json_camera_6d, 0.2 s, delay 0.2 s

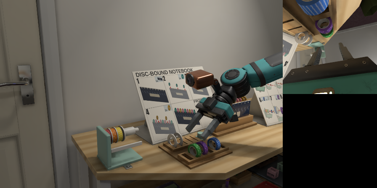R 180 122 688, -66 71 -23, 51 20 -84, 57. Base. Camera 371, 0 -97 -22
{"arm": {"position": [0.180, 0.122, 0.688], "rotation": [0.553, 0.671, 0.494, 0.510, 0.196, -0.838], "gripper": 0.057}, "base": [0.000, 0.000, 0.000]}

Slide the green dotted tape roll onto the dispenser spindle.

{"arm": {"position": [0.179, 0.152, 0.696], "rotation": [0.550, 0.675, 0.492, 0.517, 0.188, -0.835], "gripper": 0.057}, "base": [0.000, 0.000, 0.000]}
